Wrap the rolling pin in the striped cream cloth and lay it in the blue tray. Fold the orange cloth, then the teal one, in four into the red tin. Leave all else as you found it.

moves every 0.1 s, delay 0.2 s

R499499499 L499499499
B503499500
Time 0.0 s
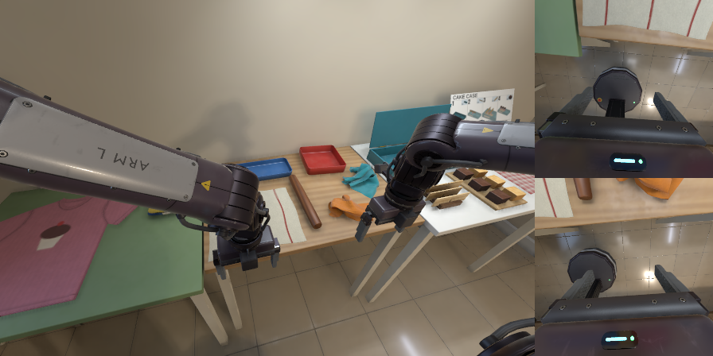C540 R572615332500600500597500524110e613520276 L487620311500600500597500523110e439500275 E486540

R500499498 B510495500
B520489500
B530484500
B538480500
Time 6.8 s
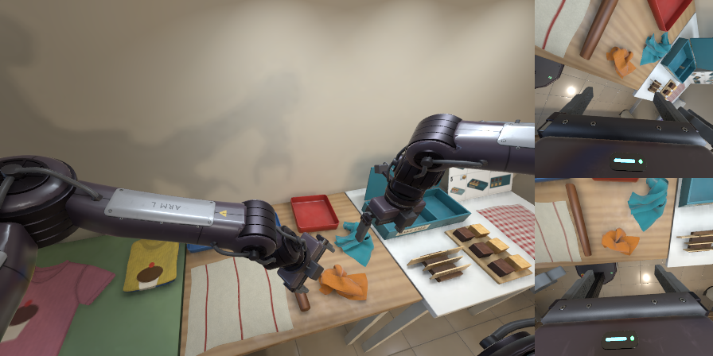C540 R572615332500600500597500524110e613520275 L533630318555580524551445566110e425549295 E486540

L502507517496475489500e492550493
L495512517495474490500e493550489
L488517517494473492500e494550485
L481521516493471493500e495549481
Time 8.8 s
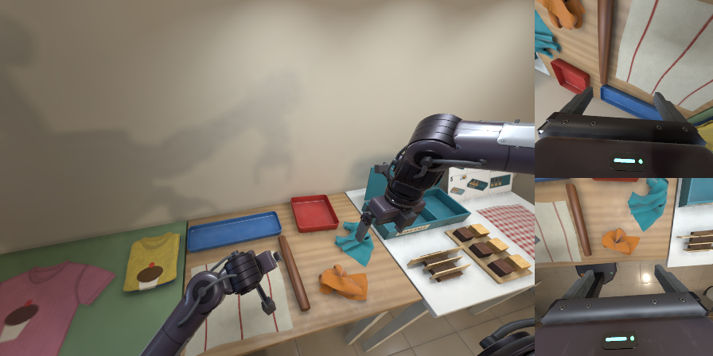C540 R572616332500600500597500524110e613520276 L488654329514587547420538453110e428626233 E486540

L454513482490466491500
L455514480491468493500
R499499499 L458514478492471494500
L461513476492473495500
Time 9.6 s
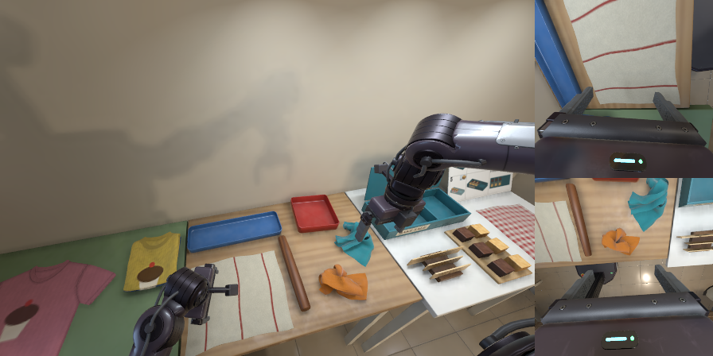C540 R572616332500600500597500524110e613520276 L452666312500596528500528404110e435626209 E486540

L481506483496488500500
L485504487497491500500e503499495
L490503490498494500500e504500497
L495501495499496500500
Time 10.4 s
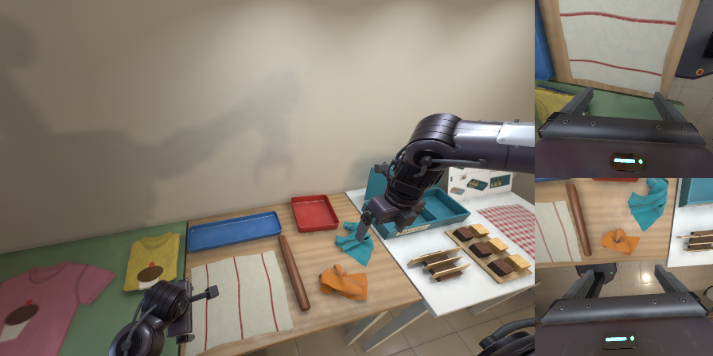C540 R572615333500600500597500524110e613520276 L442669303495598520523521405110e436625203 E486540

hold
hold
L499499498
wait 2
L500500498
hold
R499500499501499501500
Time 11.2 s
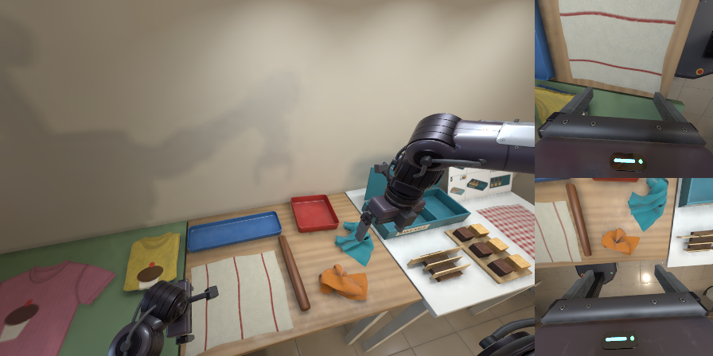C540 R572615333500600500597500524110e613520276 L442669303495598520523521405110e436625203 E486540

R498502501502497501500 L499499499
R497505503503496502500
R496507505504494503500e506513500
R495508508505492504500e508517499
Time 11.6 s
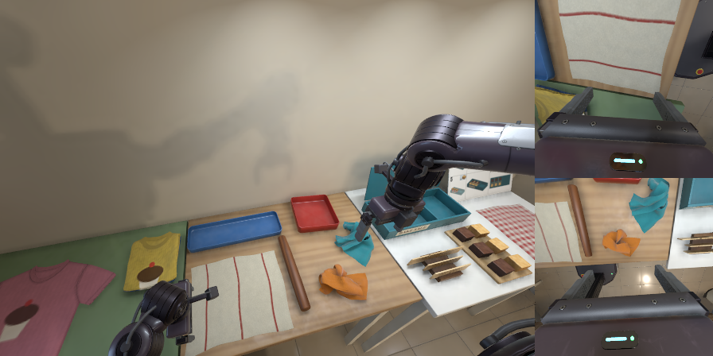C540 R571616333499600502596501526110e614522276 L442669303495598520523521405110e436625203 E486540

R494510509506491504500e509519498
R492512511508491505500e509522497
R490513512509490505500e510526496
R489513513510488504500e510530496
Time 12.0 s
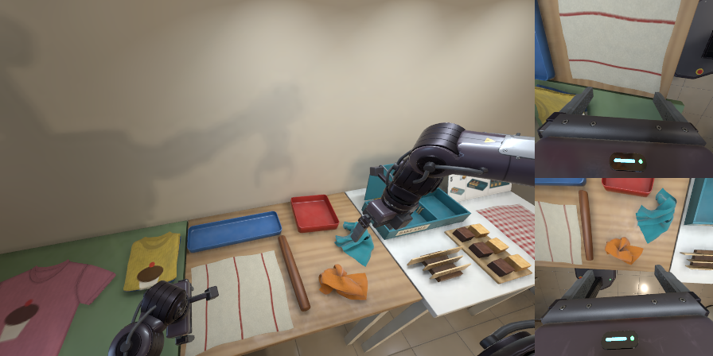C540 R569621337492599509592504538110e618531274 L442669303495598520523521405110e436625203 E486540

R488515514512488504500e509534495
R486516515513488504500e507537495
R484516516514488503500e506541495
R482516516514488502500e503543492
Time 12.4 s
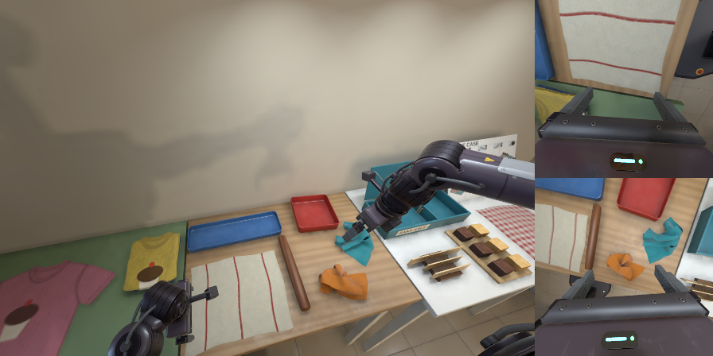C540 R564628344482596523584503555110e622546272 L442669303495598520523521405110e436625203 E486540

R480515515515489501500e500545493
R478514515515489500500e497547493
R478515514515490499500e493548492
R476514514515491498500e489549492
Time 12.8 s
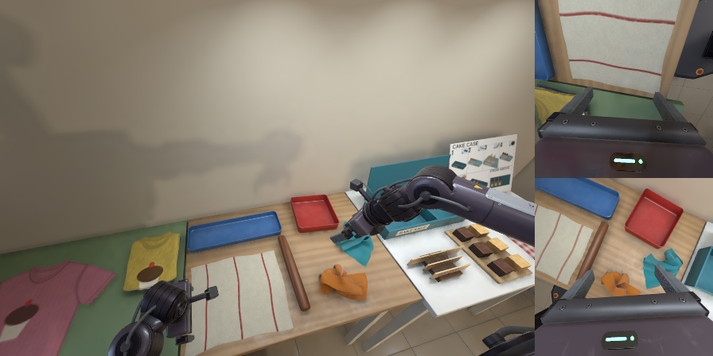C540 R556635352474588539572491568110e622565269 L442669303495598520523521405110e436625203 E486540

R474514511513492496500e484550493
R472512509512494495500e479550494
R471511508511495494500e477547493
R472510507509496494500e473545493
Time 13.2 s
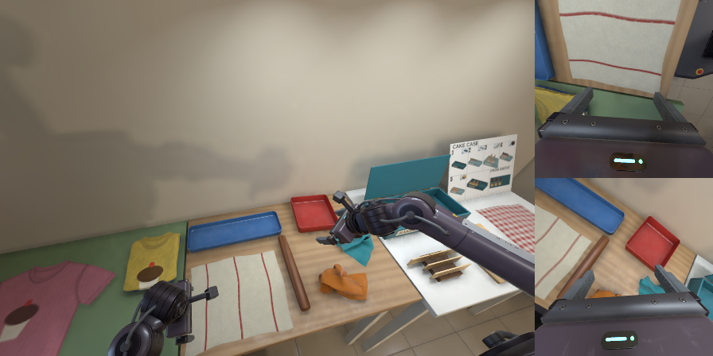C540 R545642358471580553562473574110e615587266 L442669303495598520523521405110e436625203 E486540

R474508507507499495500e469543492
R477507506505504497500e467540491
R482507506503508499500e465536490
R488509505500511500500e463532490
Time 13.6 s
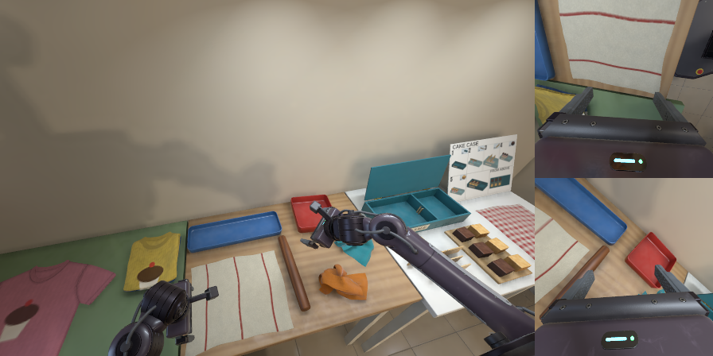C540 R534647362476575561557460572110e602606262 L442669303495598520523521405110e436625203 E486540

R493512502496515502500e462528489
R497514498494518504500e462524488
R499517494492518505500e463521488
R500519490489518505500e464517489
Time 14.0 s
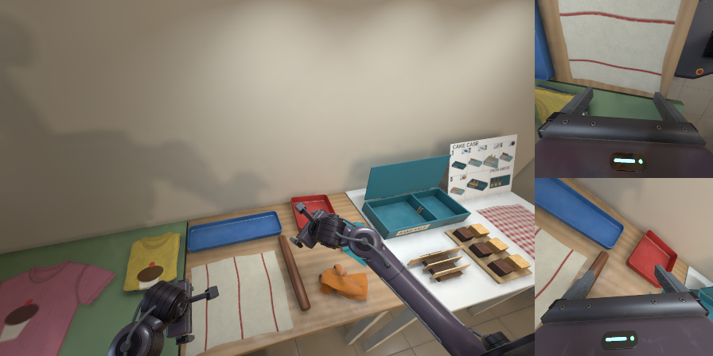C540 R529652364487577563571463560110e586619257 L442669303495598520523521405110e437625203 E486540

R499520486488518505500e466513490
R497521483488516505500e469510490
R495521480487514505500e470508490
R493518478488512505500e472506491
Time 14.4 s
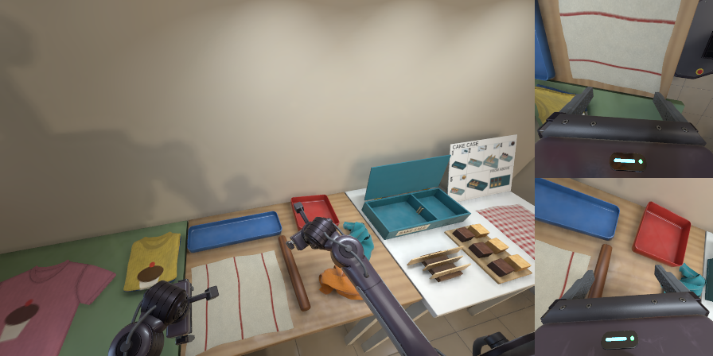C540 R529661360496586551587478544110e570625252 L442669303495598520523521405110e437625203 E486540

R492516479488510504500
R492514480489508504500
R492510483491507504500
R493508485492506503500
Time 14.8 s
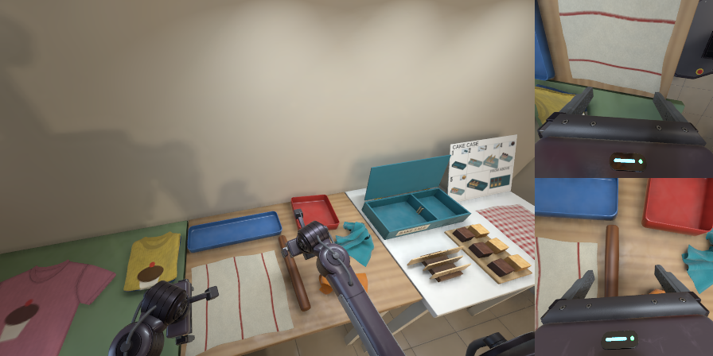C540 R526669351497594534595492531110e559627248 L442669303495598520523521405110e437625203 E486540

R494506488494504502500
R496504492497502502500
R499502495498501501500
hold
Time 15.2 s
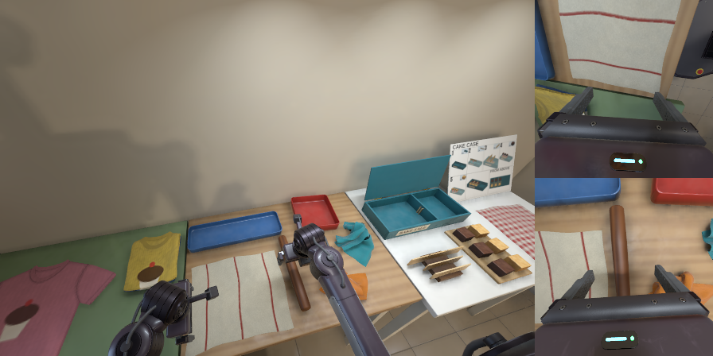C540 R523673345495597524597499524110e555628246 L442669303495598520523521405110e437625203 E486540

hold
hold
hold
R500498499
hold
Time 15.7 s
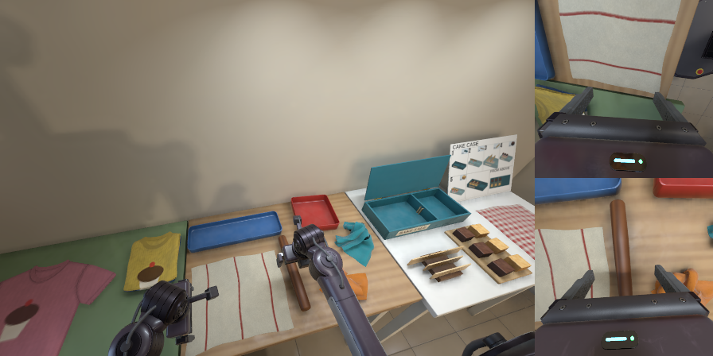C540 R523673344494597523597500523110e554628246 L442669303495598520523521405110e437625203 E486540

R500499498
hold
R500499499
hold
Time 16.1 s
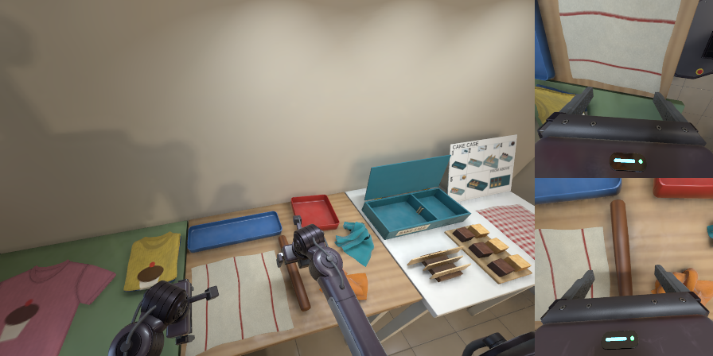C540 R523673344494597523597500523110e554628246 L442669303495598520523521405110e437625203 E486540

E504506
E517526
E534554
E548575
E548576
E535555
